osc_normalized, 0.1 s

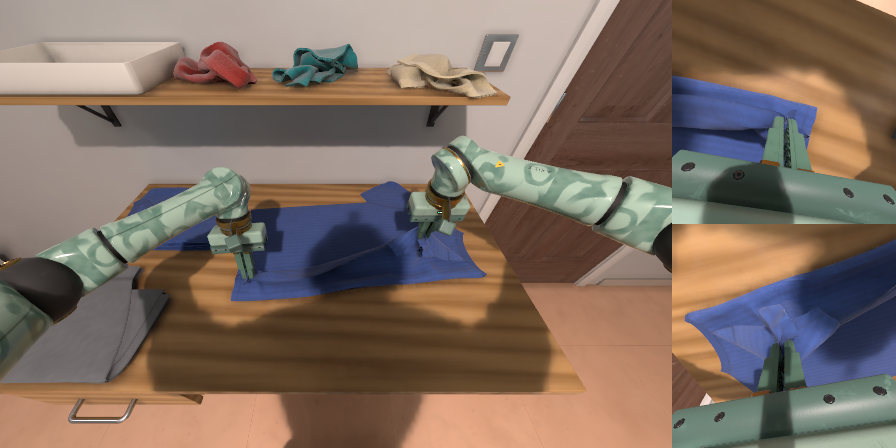R 568 -213 901, 13 0 -99, -2 100 0, 4. L 495 209 842, -28 -3 -96, -9 100 -1, 4. Base. Head 0 45. Camera 166 0 1332, 71 0 -70, 0 -100 0

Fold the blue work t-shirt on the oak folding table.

[-0.052, -0.005, 0.062, 0.000, 0.000, 0.000, 0.99, -0.021, -0.005, 0.032, 0.007, -0.019, 0.000, 0.95, 0.000, 0.000, 0.000, 0.000, 0.000]
